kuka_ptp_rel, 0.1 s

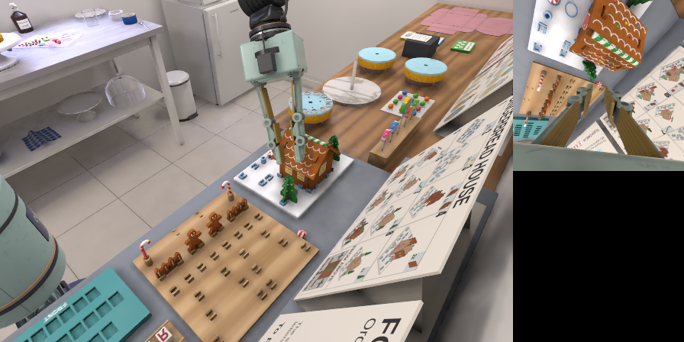R joints 30 40 99 -44 54 -22, 609 -549 1054, -32 -46 -83, 45 -84 30, 30. Torso joints 160. Base. Camera 178 -880 1494, 52 53 -67, 67 -74 -6

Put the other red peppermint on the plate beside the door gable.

PTP_REL {A1 2.24, A2 -0.01, A3 -0.55, A4 4.28, A5 -1.71, A6 -2.16}
